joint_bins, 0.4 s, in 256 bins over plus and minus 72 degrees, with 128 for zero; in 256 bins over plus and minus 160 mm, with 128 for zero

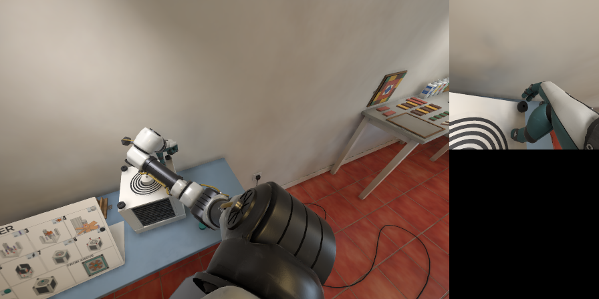R joints 28 20 81 -14 -92 59, 515 -469 227, 0 0 -100, 37 -93 0, 70, tips 15 5 125, 23 90 125, 7 89 125, -10 42 63, -21 39 58. Torso joints 446. Base. Head -64 42. Camera 29 -80 795, 33 -67 -67, -90 -44 0

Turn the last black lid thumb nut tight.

119 134 141 142 134 111 186 128 128 128 128 128 128 128 128 128 128 127 130 128 128 129 128 128 128 128 128 128
